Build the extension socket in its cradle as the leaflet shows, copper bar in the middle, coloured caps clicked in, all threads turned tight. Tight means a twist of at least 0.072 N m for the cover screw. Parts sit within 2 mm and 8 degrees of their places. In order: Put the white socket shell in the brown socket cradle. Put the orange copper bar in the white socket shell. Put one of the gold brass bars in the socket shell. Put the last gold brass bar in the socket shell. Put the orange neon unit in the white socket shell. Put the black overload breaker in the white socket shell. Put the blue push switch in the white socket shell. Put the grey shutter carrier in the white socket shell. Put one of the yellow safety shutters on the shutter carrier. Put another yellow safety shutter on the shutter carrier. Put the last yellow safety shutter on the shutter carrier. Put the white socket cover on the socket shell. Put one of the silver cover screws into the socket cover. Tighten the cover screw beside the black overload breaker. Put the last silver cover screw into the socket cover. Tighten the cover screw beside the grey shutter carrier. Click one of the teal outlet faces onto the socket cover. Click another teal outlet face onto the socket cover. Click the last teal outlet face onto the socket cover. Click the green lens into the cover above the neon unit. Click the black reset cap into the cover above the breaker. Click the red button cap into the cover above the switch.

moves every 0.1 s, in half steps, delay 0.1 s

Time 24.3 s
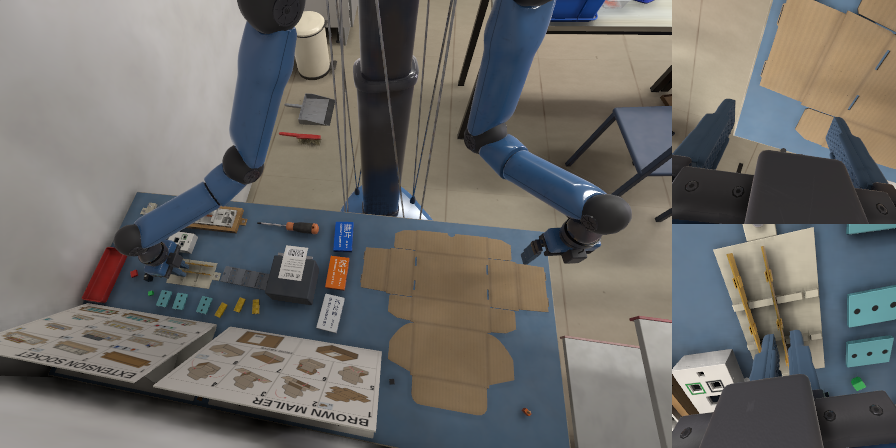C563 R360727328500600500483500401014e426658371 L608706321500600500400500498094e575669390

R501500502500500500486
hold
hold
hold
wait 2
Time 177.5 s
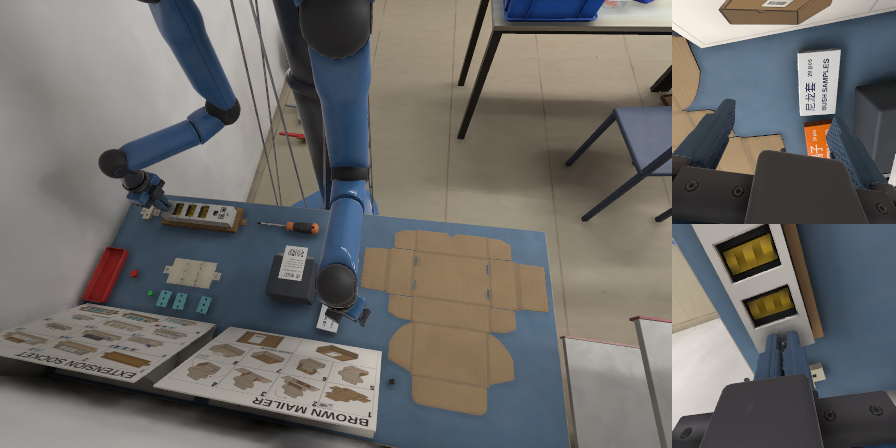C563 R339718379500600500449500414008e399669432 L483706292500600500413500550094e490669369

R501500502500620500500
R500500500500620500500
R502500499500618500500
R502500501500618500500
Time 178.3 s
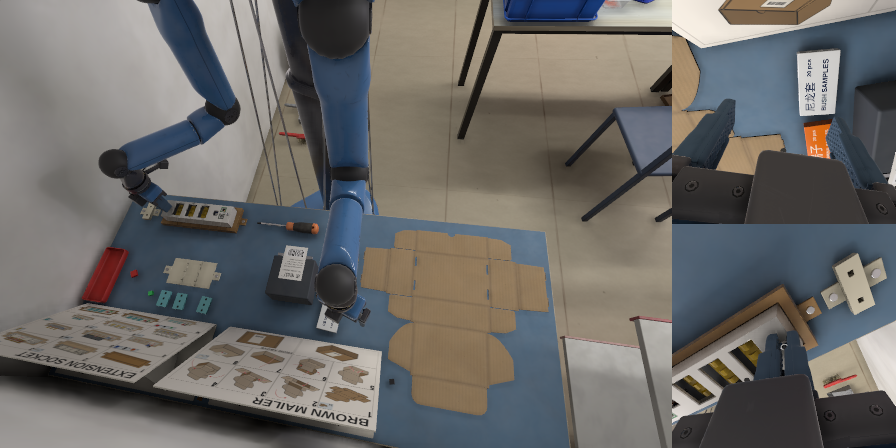C563 R339718379500600500428500569008e399669432 L483706292500600500413500550094e490669369

R502500501499618498500
R502500499500618500500
R502500499500618500500
R502500499500618500500
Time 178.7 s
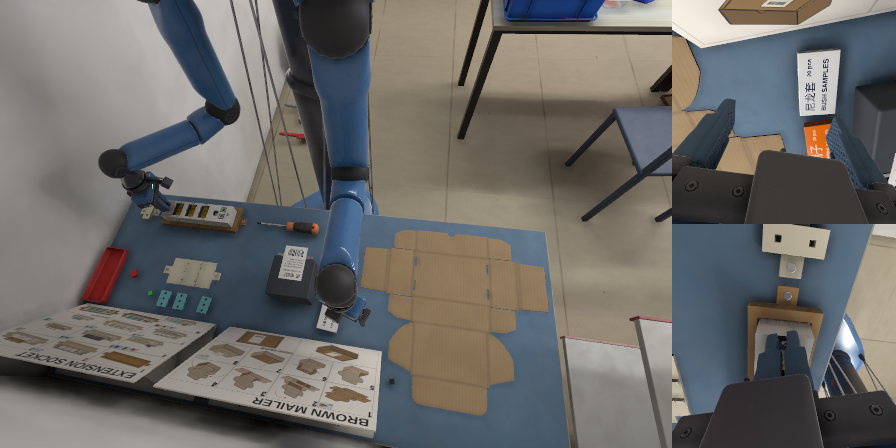C563 R339718379500600500509500600008e399669432 L483706292500600500413500550094e490669369

R502500501499620498500
R502500501499620498500
R502500499500618500500
R502500499500618500500
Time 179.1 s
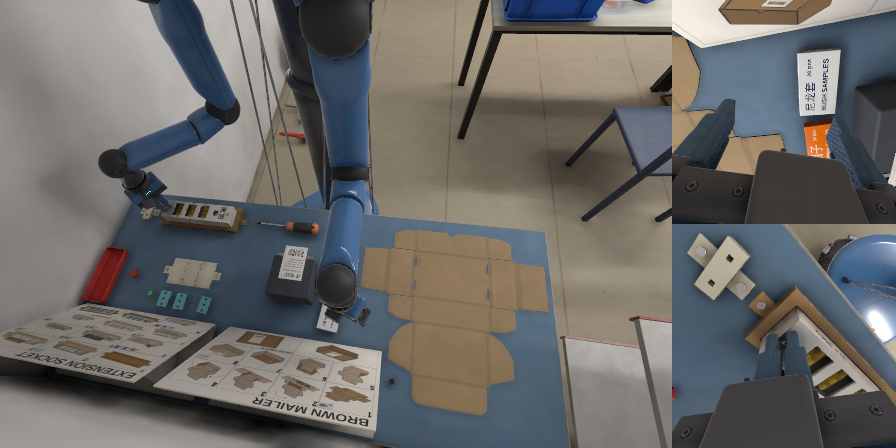C563 R339718379500600500584500555008e399669432 L483706292500600500413500550094e490669369

R502500499500618500500
R502500499500618500500
R502500499500618500500
R502500499500592500500
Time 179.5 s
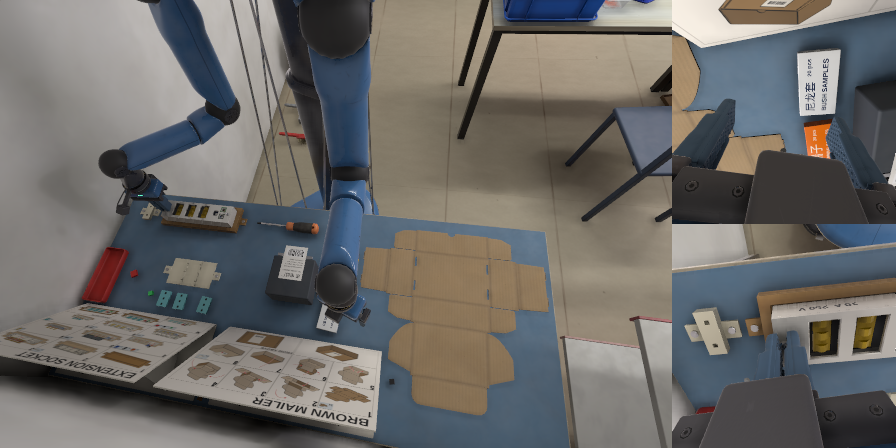C563 R339718379500600500595500469008e399669432 L483706292500600500413500550094e490669369

R502500499500546500500
hold
hold
R502500499500498500506
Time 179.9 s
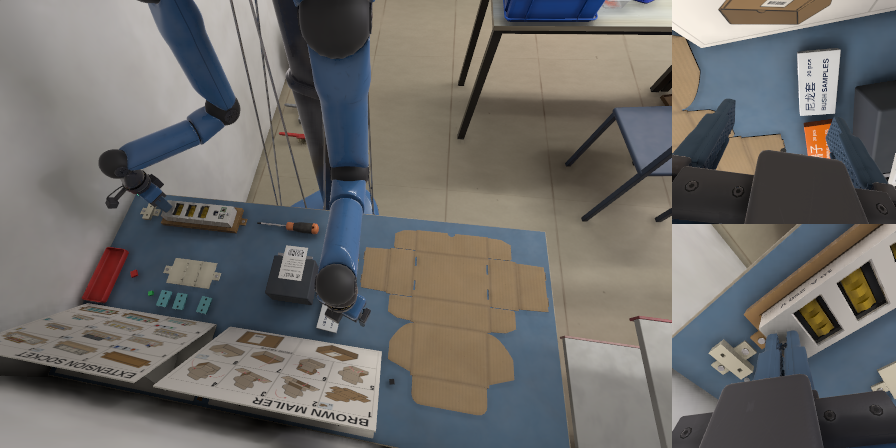C563 R339718379500600500581500441008e399669432 L483706292500600500413500550094e490669369

hold
hold
hold
hold
hold
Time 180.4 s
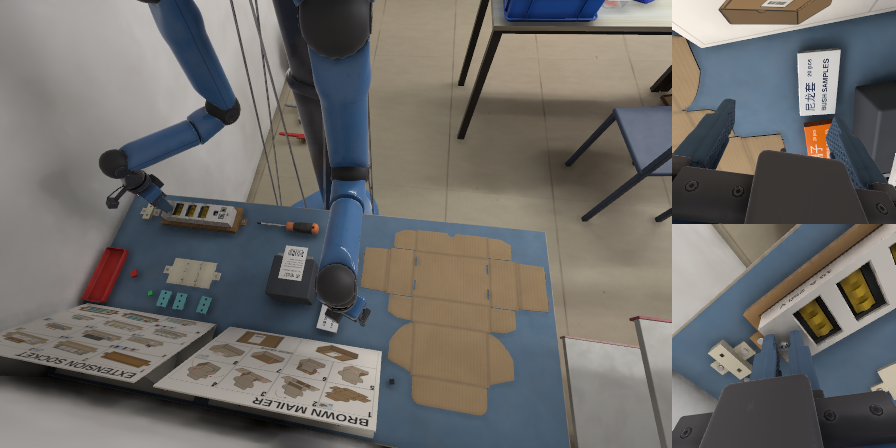C563 R340718379500600500581500442014e399669432 L483706292500600500413500550094e490669369

R498500501500492500500
R498500501500450500500
R500500500500406500500
R501500502500386500500
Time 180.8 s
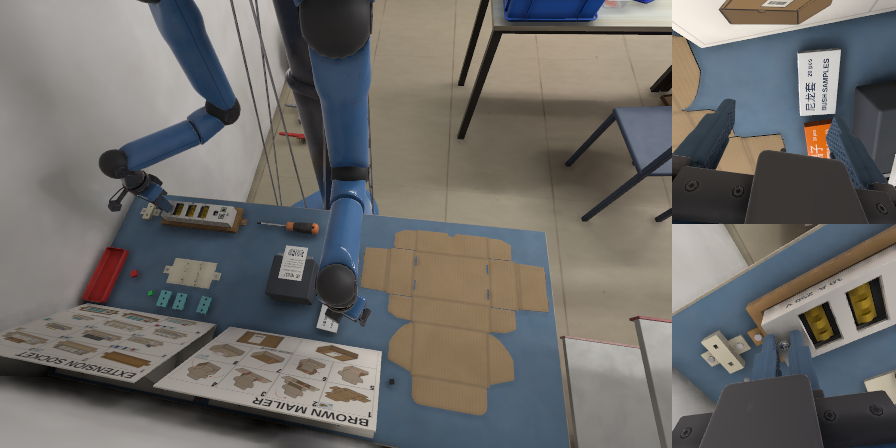C563 R339718379500600500597500475014e399669432 L483706292500600500413500550094e490669369

R501500502500382500500
R500500500500380500500
R500500500500380500500
R500500500500382500500
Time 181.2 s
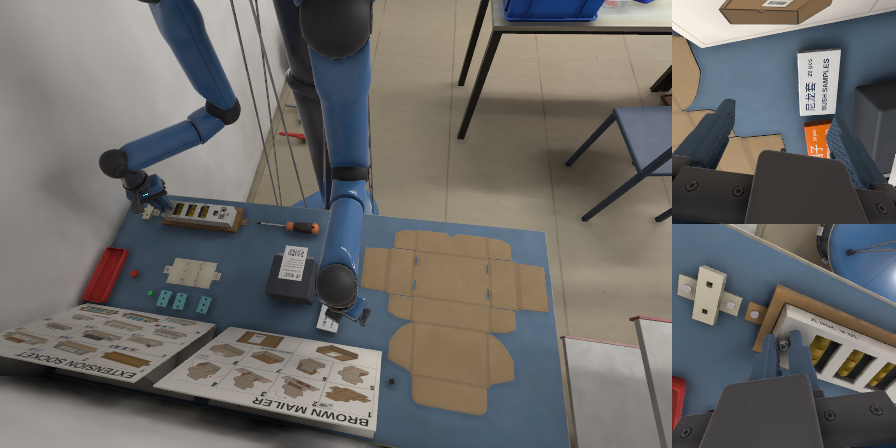C563 R339718379500600500580500560014e399669432 L483706292500600500413500550094e490669369

R500500500500382500500
R500500500500380500500
R501500502500380500500
R501500502500382500500
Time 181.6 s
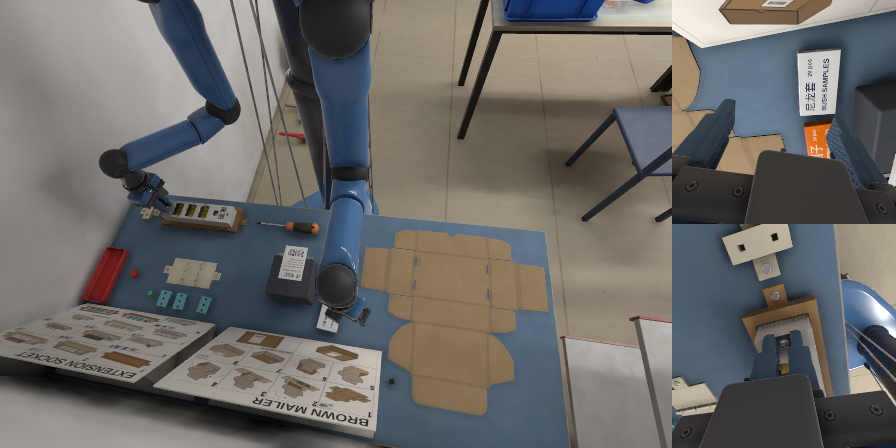C563 R340718379500600500503500600014e399669432 L483706292500600500413500550094e490669369

R500500500500382500500
R500500500500382500500
R500500500500382500500
R500500500500380500500
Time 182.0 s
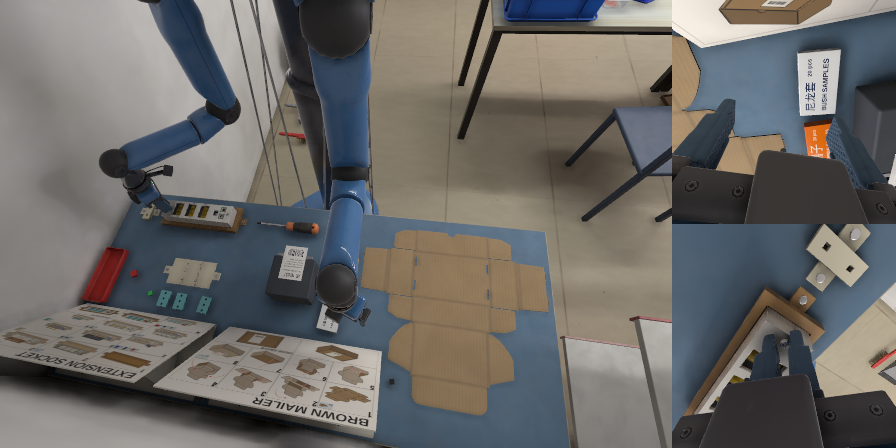C563 R340718379500600500424500565014e399669432 L483706292500600500413500550094e490669369

R500500500500380500500
R498500501500382500500
R498500501500382500500
R500500500500380500500
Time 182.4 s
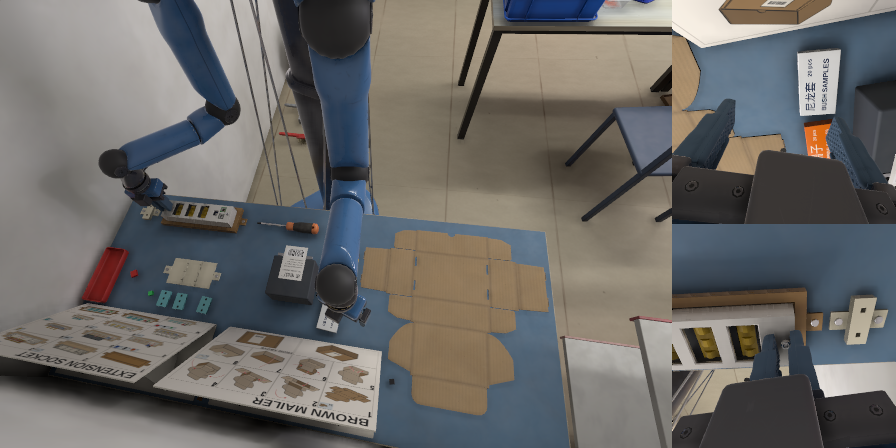C563 R339718379500600500402500481014e399669432 L483706292500600500413500550094e490669369

R502500499500380500500
R500500500500382500500
R500500500498382501500
R500500500498382501500
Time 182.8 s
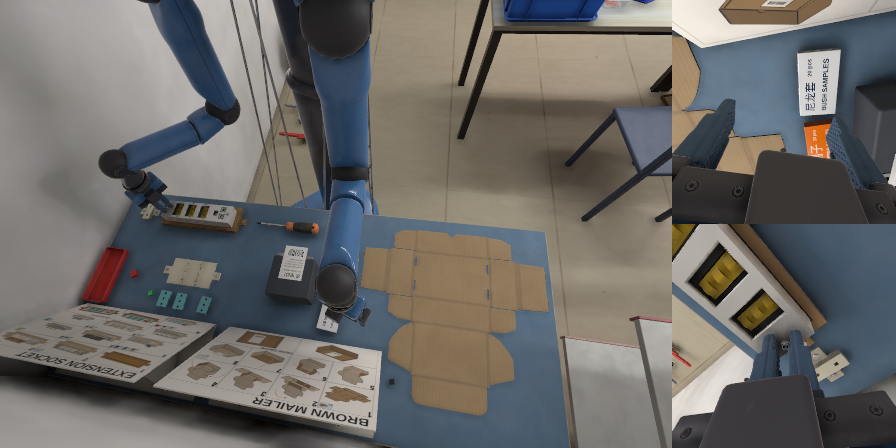C563 R339718379500600500454500411014e399669432 L483706292500600500413500550094e490669369

R500500500500380500500
R500500500500380500500
R500500500500390500500
R500500500500432500500
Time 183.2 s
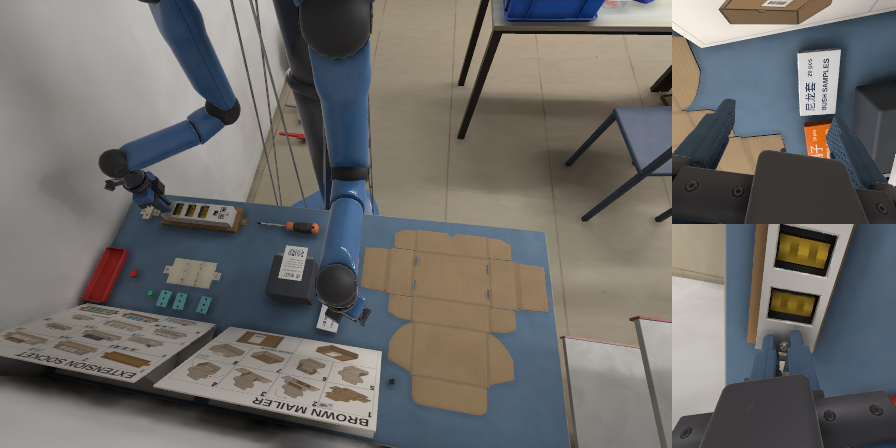C563 R339718379500600500539500408014e399669432 L483706292500600500413500550094e490669369

R500500500500476500500
hold
hold
R500500500500500500495
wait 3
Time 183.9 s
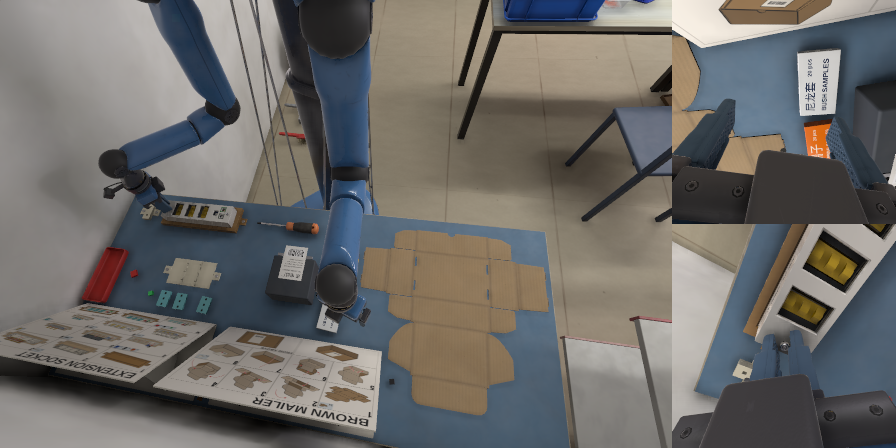C563 R339718379500600500549500413014e399669432 L483706292500600500413500550094e490669369

hold
R500500500500500500497
hold
hold
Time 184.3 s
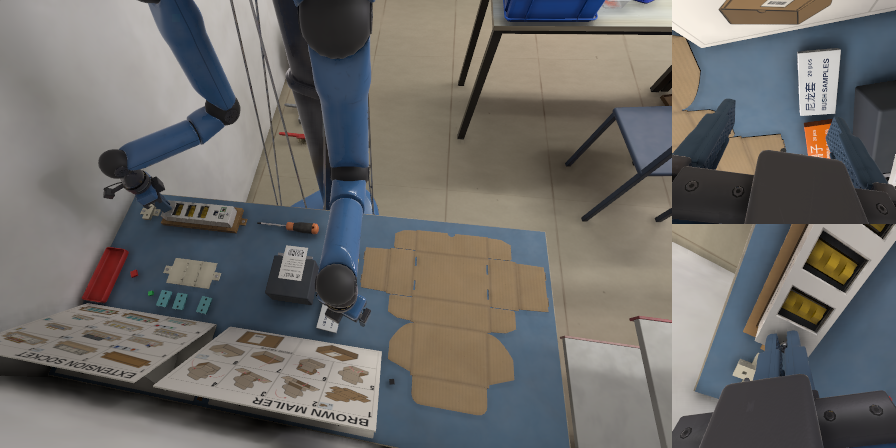C563 R339718379500600500548500413008e399669432 L483706292500600500413500550094e490669369

R500500500500508500500
R500500500500550500500
R500500500500594500500
R500500500500616500500
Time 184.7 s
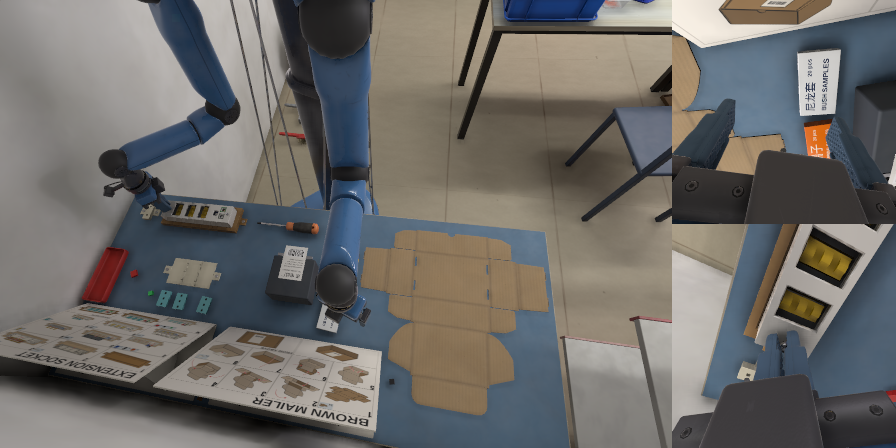C563 R339718379500600500524500403008e399669432 L483706292500600500413500550094e490669369

R500500500500620500500
R500500500500618500500
R501500502500618500500
R501500502500620500500
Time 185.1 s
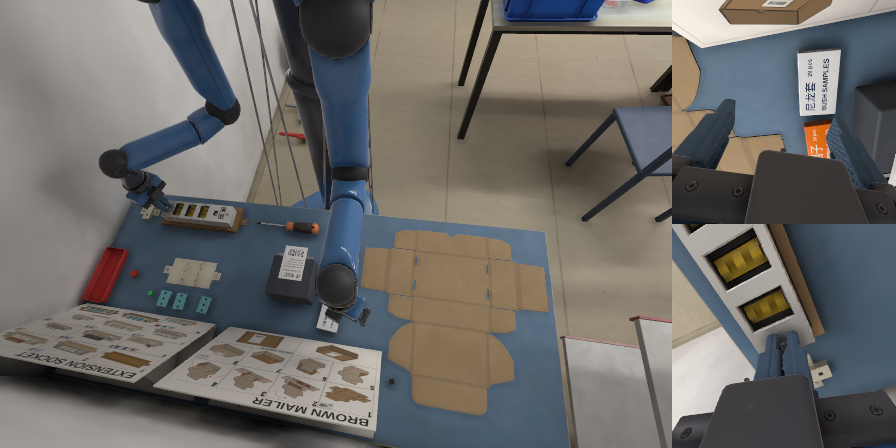C563 R339718379500600500440500420008e399669432 L483706292500600500413500550094e490669369

R501500502500620500500
R501502502500618500500
R502502501500618500500
R502502501500620500500
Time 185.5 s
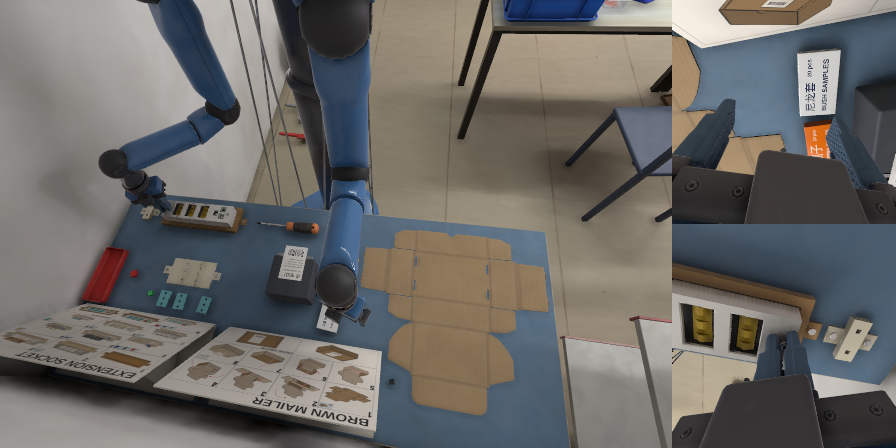C563 R339718379500600500400500497008e399669432 L483706292500600500413500550094e490669368

R502502501500620500500
R502502501500618500500
R502502501500618500500
R502502501500620500500
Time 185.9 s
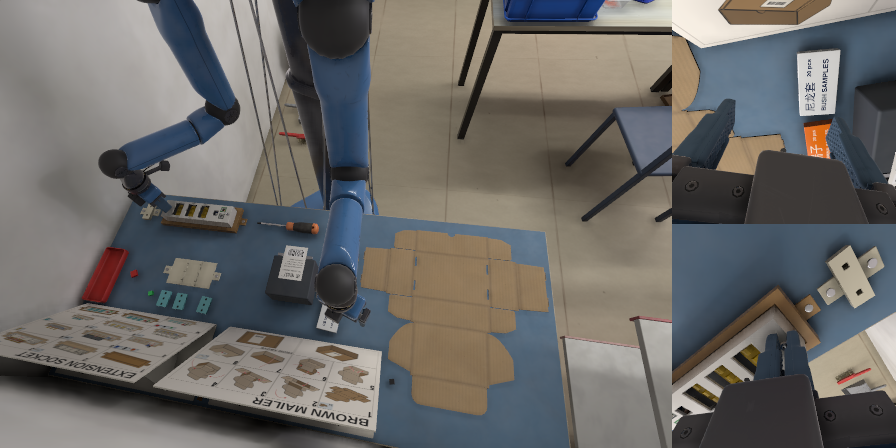C563 R339718379500600500435500576008e399669432 L483706292500600500413500550094e490669369

R502502501500620500500
R504502501500620500500
R504502501500620500500
R504502501500618500500
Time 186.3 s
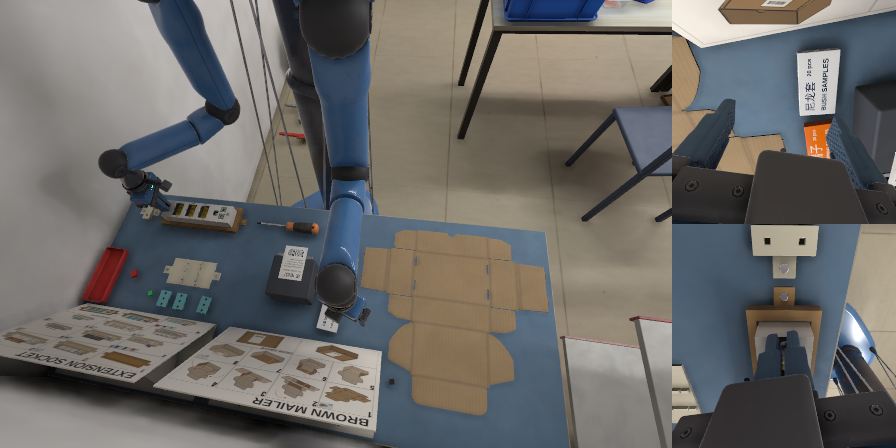C563 R339718379500600500520500598008e399669432 L483706292500600500413500550094e490669369

R504502499500618500500
R504502499500618500500
R504502499500620500500
R504502499498620501500
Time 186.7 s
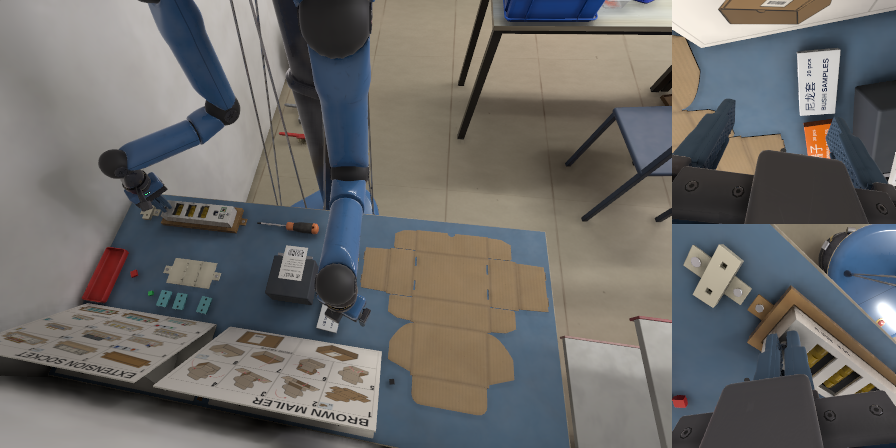C563 R339718379500600500589500546008e399669432 L483706292500600500413500550094e490669369

R502502499498618501500
R502502499500618500500
R502502499500612500500
R502502499500570500500
